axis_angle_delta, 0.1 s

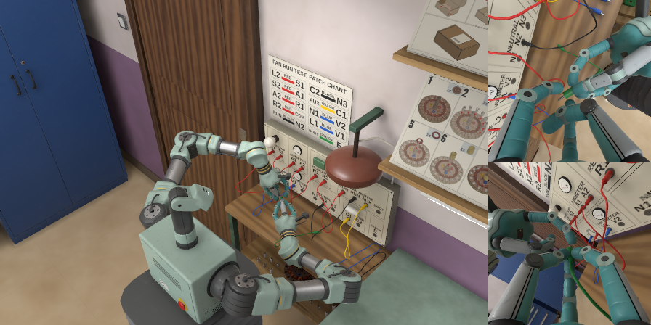R 532 95 197, 61 78 12, 15 3 -99, 6, tips 0 -9 146, 11 6 146, -10 6 146. L 542 113 207, 21 -32 -92, -68 -73 10, 30, tips 0 -28 100, 18 -10 146, -18 -10 146. Base. Camera -454 -900 1551, 49 60 -63, 74 -67 -7

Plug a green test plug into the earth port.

right position: 0.0 0.0 0.0; gripper: 0.2; thumb: 0.0 1.5 -0.8; index: -1.9 -1.0 -1.2; middle: 2.0 -1.1 -1.3
left position: 0.0 0.0 0.0; gripper: 2.8; thumb: 0.0 0.0 0.2; index: -0.1 0.0 0.0; middle: 0.2 0.1 0.0
base: 0.0 0.0 0.0
